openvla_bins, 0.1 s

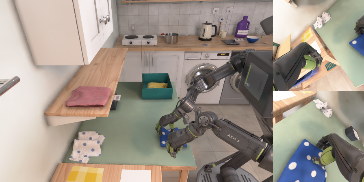R 169 250 1065, 2 86 51, -100 -1 6, 40, tips 15 20 124, 21 74 125, 4 74 125, -13 74 121, -27 77 109. L 174 267 819, 3 86 50, 99 4 -12, 0, tips 14 -42 124, 22 -51 126, 4 -50 125, -13 -51 121, -28 -53 109. Base. Camera 1625, -3 -86 -51

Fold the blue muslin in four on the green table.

128 132 130 128 128 129 105 128 128 128 128 128 128 128 128 128 128 128 128 128 128 128 128 128 128 128 128 128 0 128 128 128 128 128 128 128 128 128 128 128 128 128 128 128 128 128 128
